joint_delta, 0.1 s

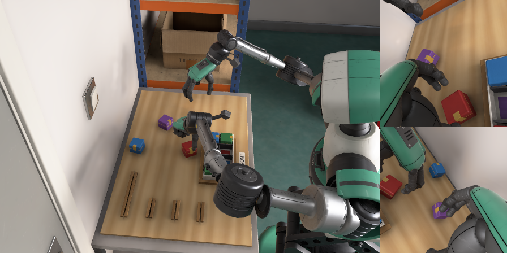R joints 65 56 -28 105 78 -86 -2, 546 -250 167, -1 1 -100, 81 59 0, 60, tips 15 9 124, 24 84 125, 7 84 125, -10 40 66, -21 40 59. L joints 119 16 -111 89 94 -39 20, 547 -101 74, 1 0 -100, -58 81 0, 60, tips 15 -9 124, 24 -84 125, 7 -84 125, -10 -40 66, -22 -39 60. Torso joints 180. Base. Camera 345 778 1016, 16 -70 -70, -97 -23 1

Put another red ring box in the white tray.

R503503500491486503512499t500500500i500500500m500500500l500500500 L501501499502498501502501t500500500i500500500m500500500r500500500l500500500 B500500500
